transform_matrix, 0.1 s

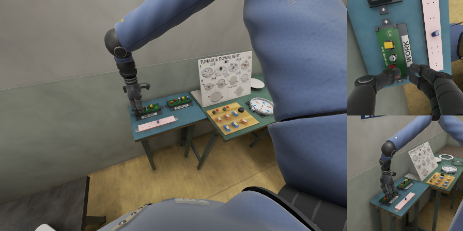R 655 118 69, -3 -1 -100, -100 3 3, 20, tips 0 -22 176, 15 20 178, -15 20 178. Camera 135 -13 556, 66 -9 -74, -14 -99 0
matrix: -0.026 -0.999 -0.028 0.655 -1.000 0.026 -0.010 0.118 0.011 0.028 -1.000 0.069; gripper: 0.020; thumb: 0.000 -0.022 0.176; index: 0.015 0.020 0.178; middle: -0.015 0.020 0.178

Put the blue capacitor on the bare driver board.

matrix: 0.343 -0.939 -0.024 0.632 -0.939 -0.343 -0.010 0.093 0.001 0.025 -1.000 0.069; index: 0.015 0.020 0.177
